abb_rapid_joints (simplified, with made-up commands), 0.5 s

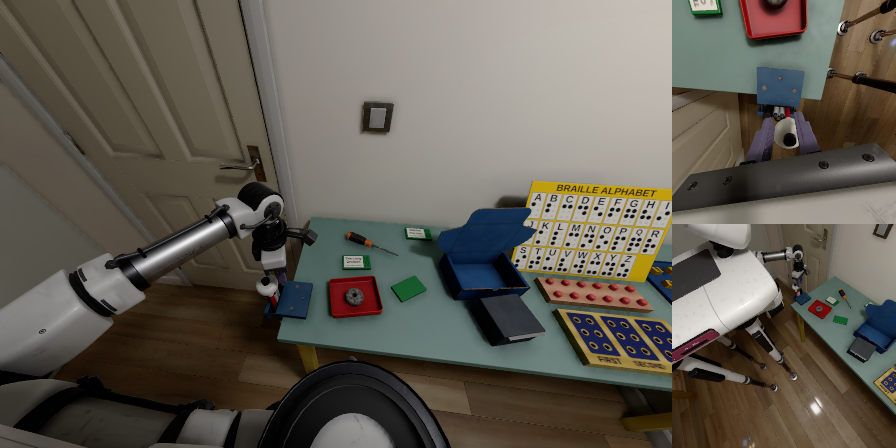R joints -100 100 86 130 -101 -88 -142, 543 204 169, -1 0 -100, -93 -37 1, 29. Torso joints 639. Base. Camera 250 14 654, 70 12 -70, 17 -99 0
MoveAbsJ [-99.6,99.5,85.5,129.5,-100.6,-87.6,-141.8], v10, fine, tool0;
g_MoveTo 28.9;
Set_torso [639.4];
Set_base [0.0,0.0,0.0];

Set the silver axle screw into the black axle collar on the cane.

MoveAbsJ [-92.9,93.8,99.4,131.1,-87.2,-80.5,-149.8], v300, fine, tool0;
Set_base [-0.1,0.2,0.0];
